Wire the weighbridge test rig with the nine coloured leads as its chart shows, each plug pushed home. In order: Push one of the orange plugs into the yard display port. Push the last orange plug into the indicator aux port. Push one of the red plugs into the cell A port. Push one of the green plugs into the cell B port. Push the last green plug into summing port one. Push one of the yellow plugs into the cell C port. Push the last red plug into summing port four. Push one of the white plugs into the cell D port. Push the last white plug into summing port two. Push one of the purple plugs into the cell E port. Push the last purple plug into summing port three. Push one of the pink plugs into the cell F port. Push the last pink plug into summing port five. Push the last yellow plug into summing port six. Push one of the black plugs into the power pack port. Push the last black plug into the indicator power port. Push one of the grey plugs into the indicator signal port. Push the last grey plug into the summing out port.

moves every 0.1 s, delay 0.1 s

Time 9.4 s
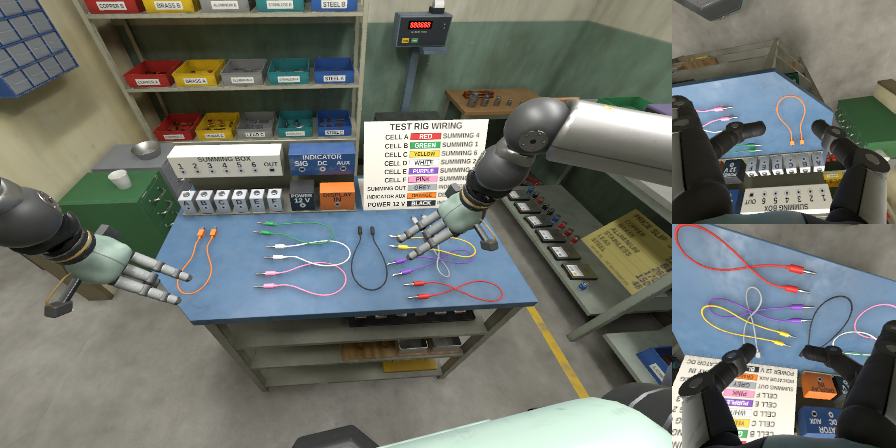C546 R564619354492598519406500465048t500460639i523603629m500526631r477603629e627538296 L398617321500598519401498511047t500540638i523400631m500475631r477400632e361528247

Rt500510492m500496499 L495504499501493499500t500490493m500504500
Rt500508496 L501499499t500492497
Rt500507500 Lt500493499m500502500
Rt500506501m500499500 Lt500494500
Rt500502501 Lt500498500
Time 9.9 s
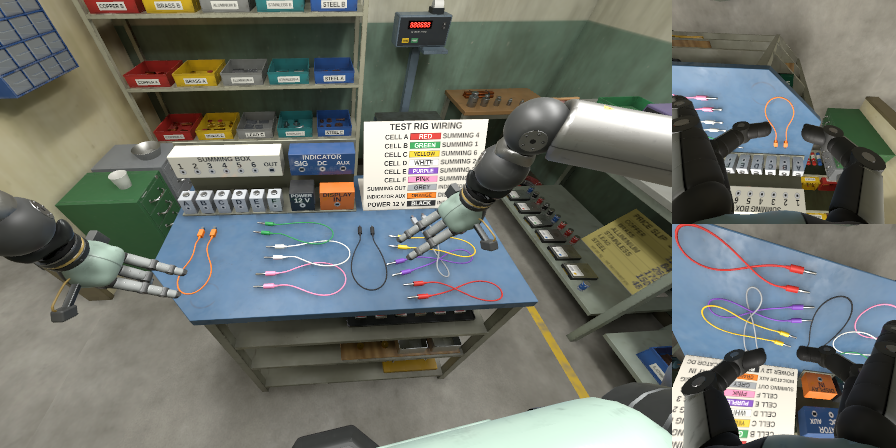C546 R564619354492598519406500465031t500473629i523603629m500521630r477603629e626538296 L395619321500598520400500498030t500527629i523400631m500479631r477400632e359531244

Rt500505498i500499501m500493497r500499501 Lt500496499i500499499m500507497r500499499
R501500499t500501500i500499500m500499500r500499500 L500498499t500499500i500498498m500501500r500497497
Rt500501500 Lt500497500m500499500
Rt500505498i500498501m500494498r500498501 Li500496496
R500499499t500502500i500504496m500502501r500504496 Li500496496
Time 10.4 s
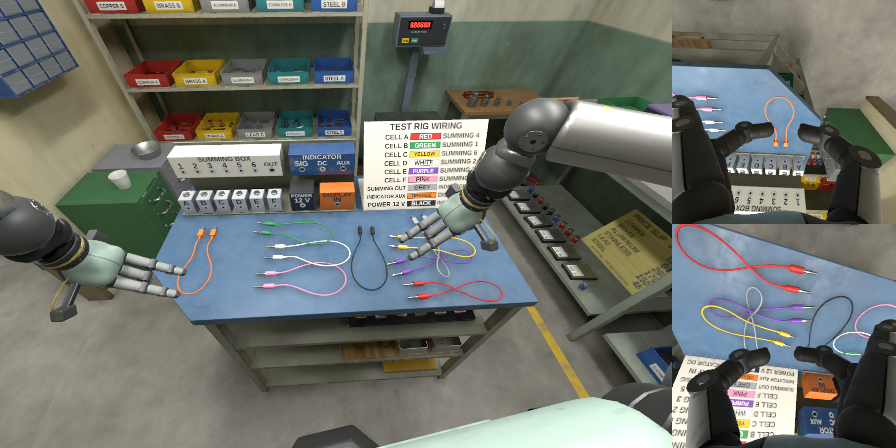C546 R564619354492598519406500465025t500476629i523599632m500518630r477599632e627539296 L395619321500598521400500499025t500523629i523401632m500481630r477400632e360531244

Ri500504496r500504496 Lr500496496
Ri500507494r500507494 Li500497498 B503502498
Ri500504496r500504496 B511509493
Li500497497 B522519486
B532528479
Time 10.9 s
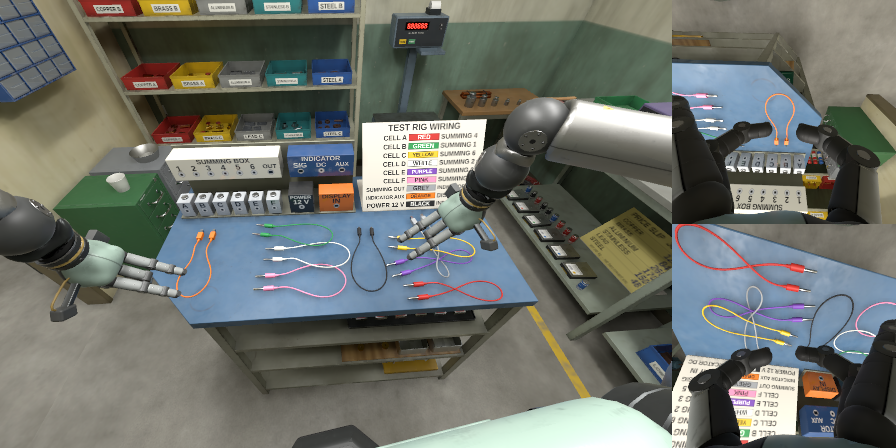C546 R564619355492598520406499465024t500478629i523602630m500520631r477602630e626539298 L395618322499598521400499499025t500522629i523399630m500480630r477400632e359531244

L495503502i500499499 B539534474
R496499501500499499500 B544537472
B544537472
B541534474
R504499497 B534529477
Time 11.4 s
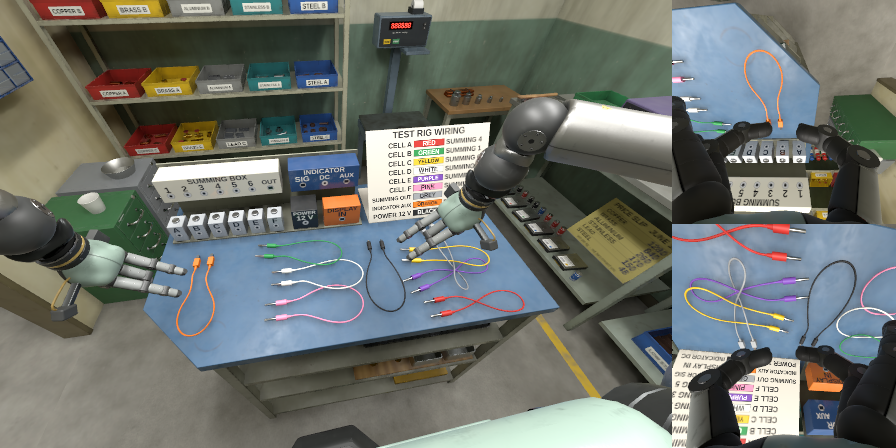C546 R564619354493598519407500464024t500478629i523602629m500520631r477602629e629538296 L396620321500598520400500499025t500522629i523397629m500480630r477400632e363531241

B524521483
B512511491
hold
hold
hold
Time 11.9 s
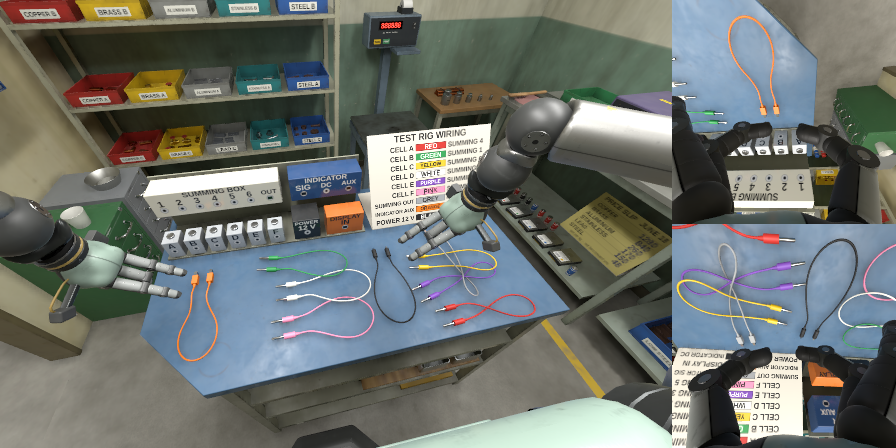C546 R565619353493598520407500464024t500478629i523602629m500520631r477602629e628538295 L396619321500598520400500499025t500522629i523397629m500480630r477400632e360531244

hold
hold
hold
hold
hold
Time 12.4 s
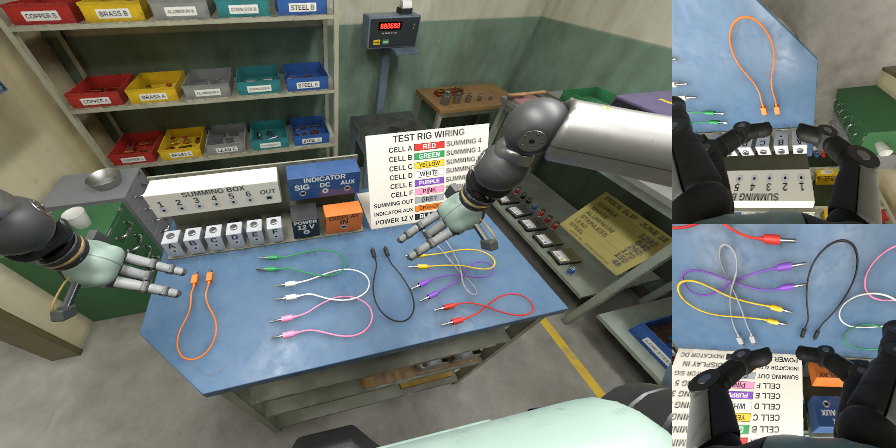C546 R564619354493598519407500464024t500478629i523602629m500520631r477602629e627538296 L395619321500598520400500499025t500522629i523397629m500480630r477400632e360531244

hold
hold
Rt500498502m500502502
Rt500488511m500513511
Rt500470518m500533517
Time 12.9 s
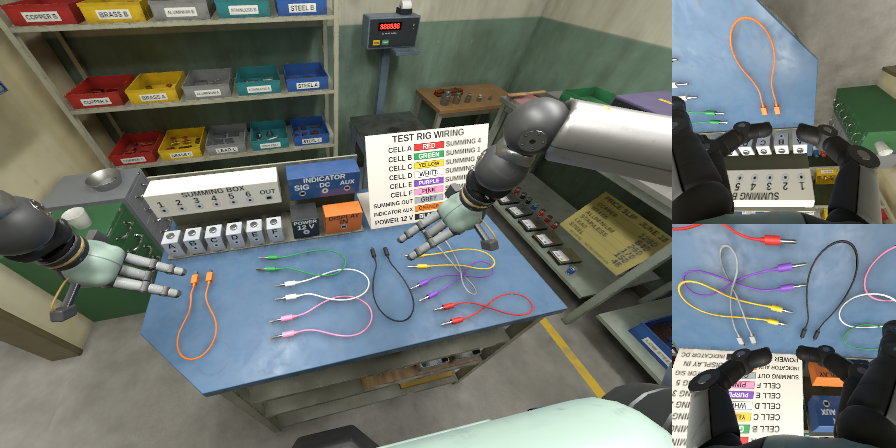C546 R564619354493598519407500464026t500477630i523602629m500521632r477602629e627538297 L395619321500598520400500499025t500522629i523397629m500480630r477400632e359531244

Rt500457515m500542514
Rt500458507m500536506
Rt500472500m500525499
Rt500485497
hold
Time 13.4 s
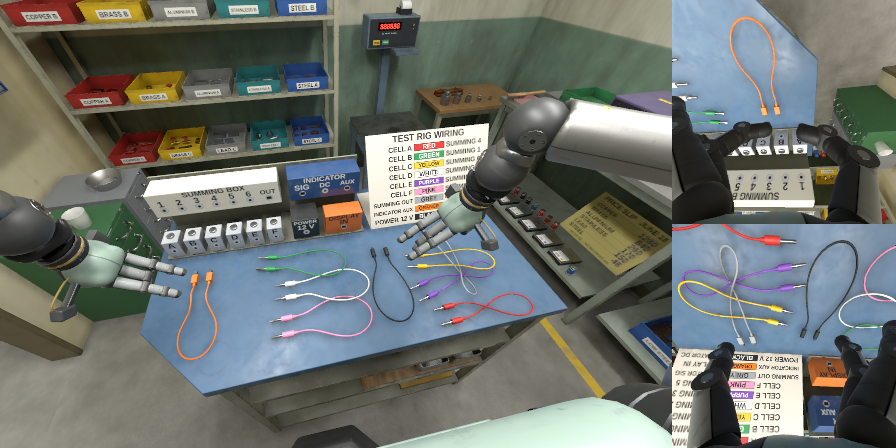C546 R564619354493598519407500464125t500428646i523602629m500570648r477602629e627538297 L395619321500598521400500499025t500522629i523397629m500480630r477400632e359531245

hold
Rt500502500m500497500 L502509512501497497500t500501500m500499500
Rt500506500m500493500 L503520527501494494500e504512523
Rt500509500m500490500 L504528537501492493500
Rt500510499m500490499 L505532542502491491500
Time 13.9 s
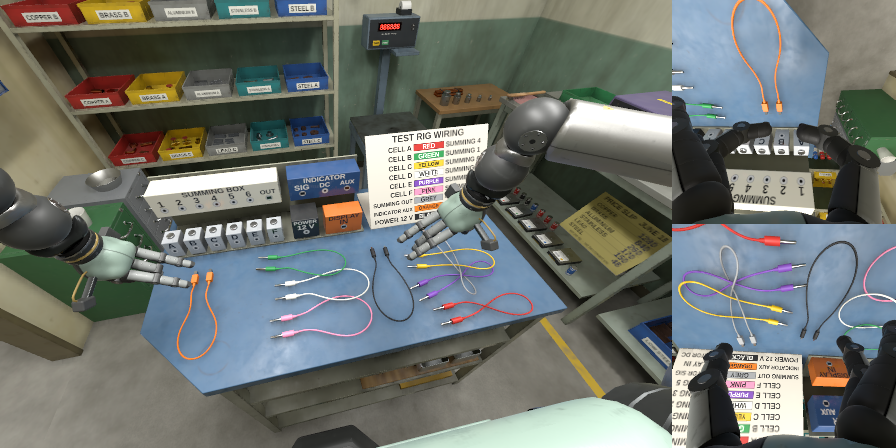C546 R564619354493598520407500464121t500430646i523602629m500568647r477602629e626538297 L396625330504598521400506493026t500523629i523397629m500479630r477400632e360533249

Rt500509499m500490499 L506533543502491491500
Rt500508499m500490499 L505535539502492492500
Rt500506500m500489500 L503537530501494494500
Rt500506500m500489500 L502536519501496496500
Rt500507500m500488500 L501533511e507515515
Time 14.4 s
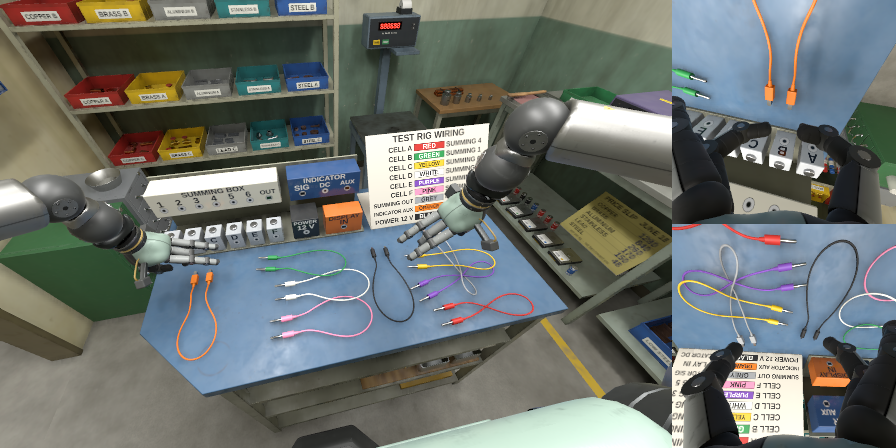C546 R564619354493598520407500464093t500442645i523602629m500552646r477602629e627538296 L399645349514596523404519479026t500523629i523397629m500479630r477400632e366542266

Rt500508500m500488500 L500527505501499499500e505511511
Rt500509500m500488500 L499515501501500499500
Rt500509500m500489501 L500504500
Rt500509500m500488500
Rt500509500m500488500
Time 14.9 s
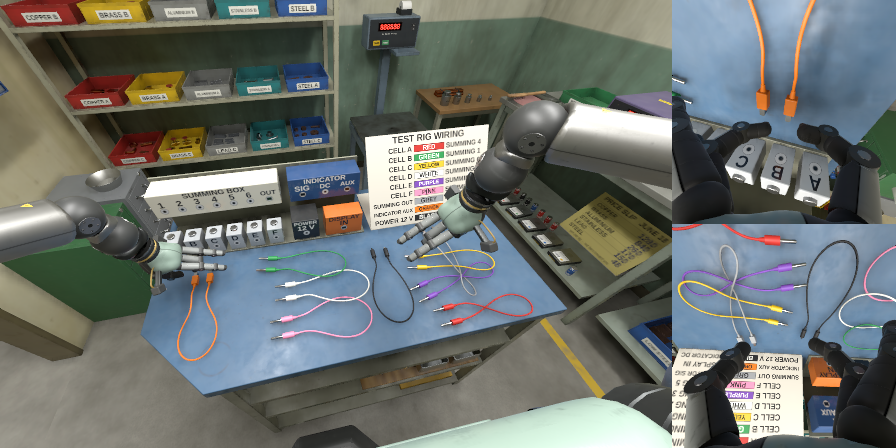C546 R564620354493598519407500464066t500452645i523602629m500535647r477602629e627539296 L399655352515596525405521478026t500523629i523397629m500479630r477400632e368549271

Rt500509500m500488500
Rt500509500m500495500
Rt500510500m500495500
Rt500511500m500496500
Rt500512500
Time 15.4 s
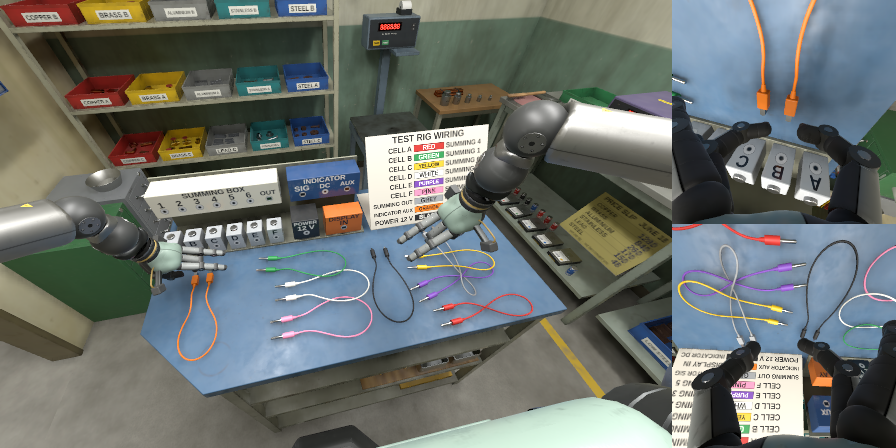C546 R564620354493598519407500464041t500464645i523602629m500523647r477602629e627539296 L399655352515596525405521478026t500523629i523397629m500479630r477400632e368549271

Rt500512500m500498500
Rt500506498i500499501m500491497r500499501
Rt500501500i500500501m500500499r500500501
Rt500503500m500501501 L500502499
Rt500507499i500499501m500494499r500499501 L499512500500501500500
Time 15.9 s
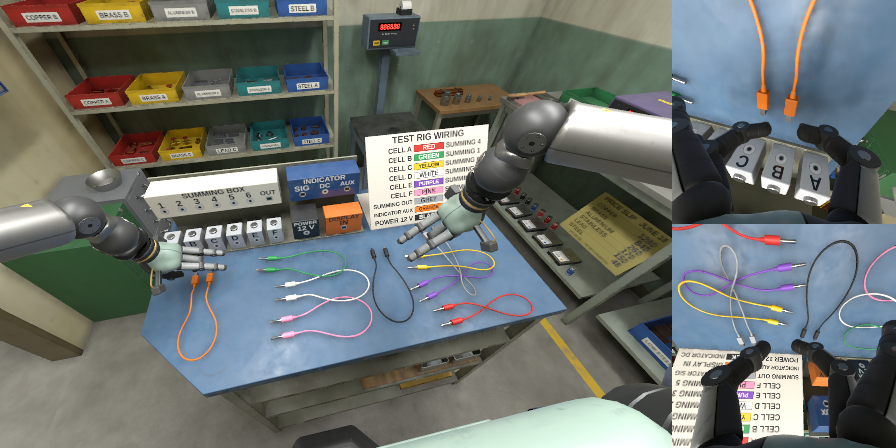C546 R564620354493598519407500464025t500475645i523603629m500517645r477603629e627539296 L399655352515596525405521478026t500523629i523397629m500479630r477400632e368549271

Rt500515495i500494505m500480492r500494505 L498521502500502500500
Rt500501500i500500499m500502500r500500499 L498522502500502500500
Ri500502498r500502498 L499518501
L500515500
Rt500497501 L500510499
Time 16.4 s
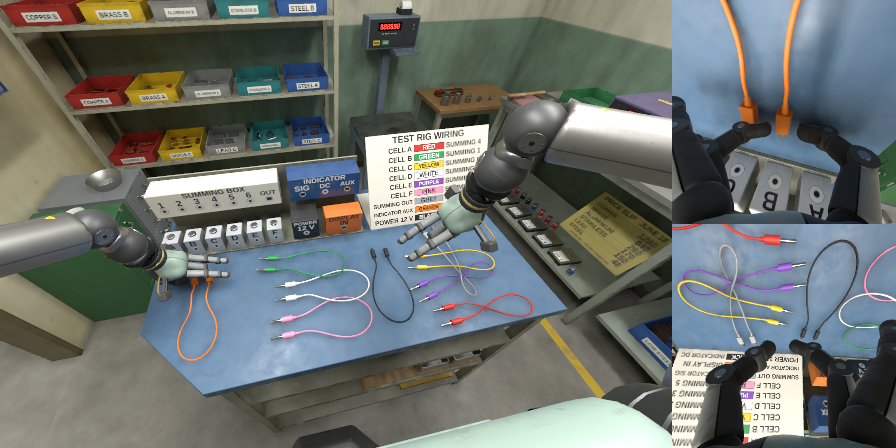C546 R564620354493598519407500464018t500480644i523601630m500516645r477601630e627539296 L398666353516596524404521481026t500523629i523397629m500479630r477400632e370554274

L500507498
hold
Lt500501502
hold
L501505497t500502503
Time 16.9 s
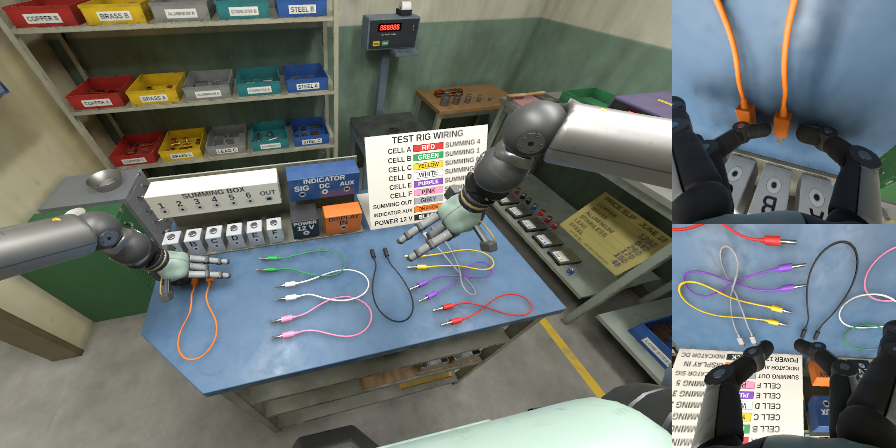C546 R564620354493598520407500464023t500479645i523603629m500519646r477603629e626539297 L398666354514596524404519480025t500522627i523397629m500479630r477400632e371555275

L501502497
L501499496t500502503
L501501496t500502503
L500503496t500502503
hold
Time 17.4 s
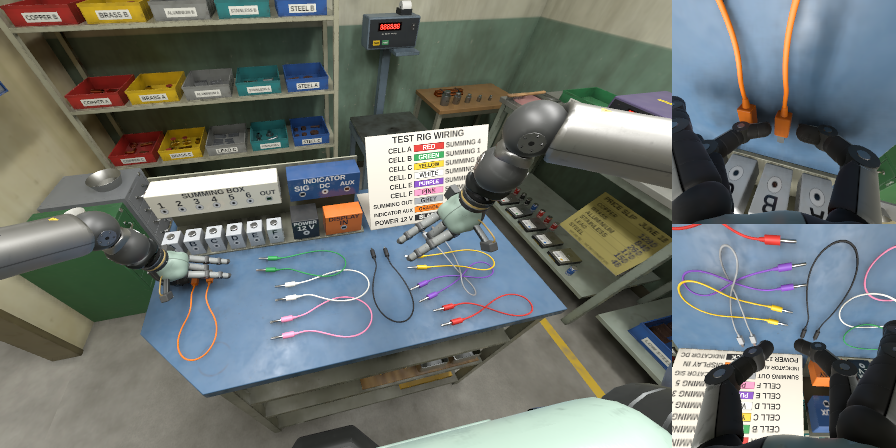C546 R564620354493598519407500464023t500479645i523603629m500519646r477603629e626539296 L398666353515596524404520481026t500522628i523397629m500479630r477400632e370554274

hold
hold
R487499497503490500500t500499500m500502500 Lt500499501m500502500r500497497
R473498494506480500500 Lt500496500m500505500
R463496492509473500500
R458496491511469500500t500499500 Lt500496500m500505500
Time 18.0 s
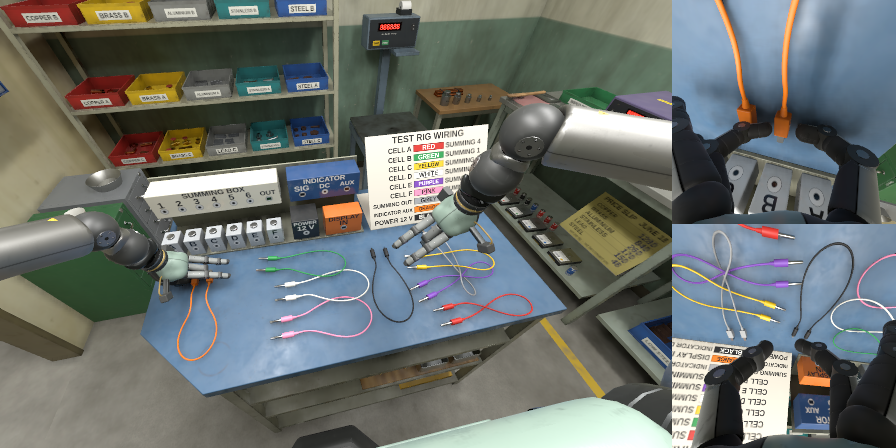C546 R558620353490597522413502451025t500478645i523603629m500521646r477603629e626539297 L398666353515596524404520481023t500521629i523397629m500481630r477401632e370555274

R455497490513467499500 Lm500505500
R453496490515465498500 Lt500497500m500505500
R453496490516466497500e485495515 Lt500497500m500505500
R453496490517467496500 Lt500499500i500501501m500504498r500497497e501501503
R452496490518467495500 Lt500493496i500505504m500514491r500499499
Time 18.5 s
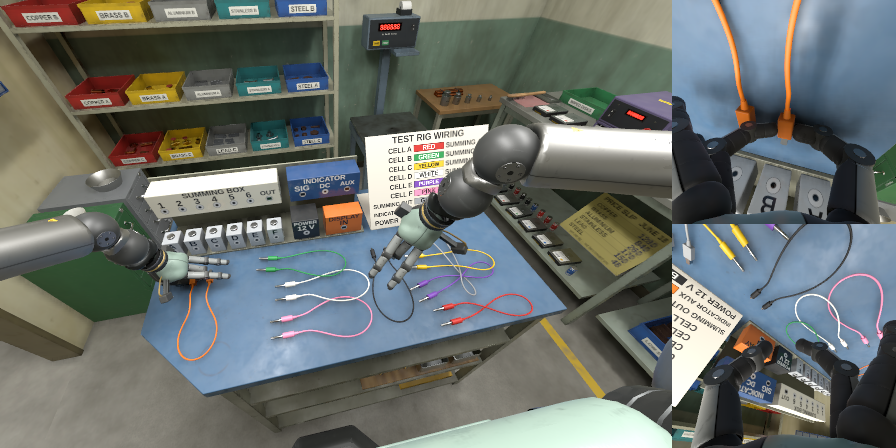C546 R534618349475590535458523412027t500477645i523603629m500521646r477603629e620537304 L398666353515596524404520481013t500518628i523397629m500486631r477401632e370555274

R452496490519467494500 Lt500487492i500506505m500522484r500502502
R452497490520468493500 Lt500485491i500506505m500523484r500505504
R453497491521469493500e469498523 L502500498t500484491i500506505m500523485r500506504
R454497490522471492500e465497523 L502494497i500506505r500506504
R454496490523472492500e461501523 L501485497t500484490i500507505r500505504
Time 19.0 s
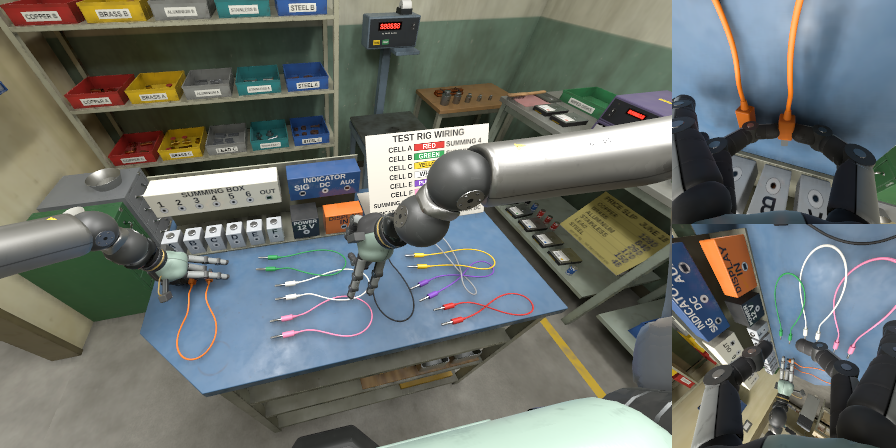C546 R507615345461579547518556419027t500477645i523603629m500521646r477603629e606535316 L398665353515596524404520481011t500517628i523404635m500489629r477406637e371553274

R453496490524473491500e458502522 L500472499t500487492i500507504m500519488r500507504
R453496490525474490500e456503520 L501463498t500490494i500507504m500514492r500507504
R455498492524476490500e456504517 L504457498499498499500t500493496i500507504m500511495
R458502496522480491500e459508514 L510457498497494497500i500507504r500505503
R465507504516486493500e469512510 L523464499492485493500t500491495i500506503m500513493r500505502
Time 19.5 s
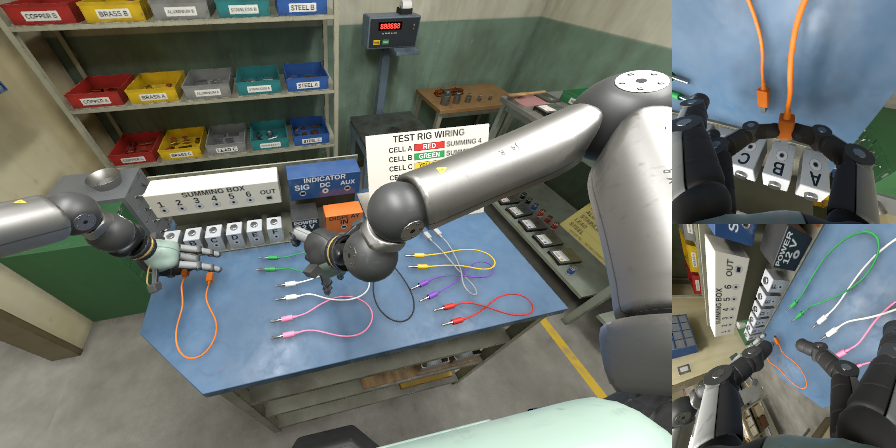C546 R481613341449565557561574470027t500477645i523603629m500521646r477603629e582535327 L399650352516596524405521479011t500517628i523414641m500489629r477416642e368546270

R472513510509492496500e479515507 L533475500487477490500t500489494m500516491
R480515514504496499500 L542484502484471488500t500487492i500503501m500518489
R486514514 L547489502482467487500t500486491i500503501m500520487r500502501
R493508508 L548491502480466488500t500484490m500523485
L548491501479467489500t500484489m500524484
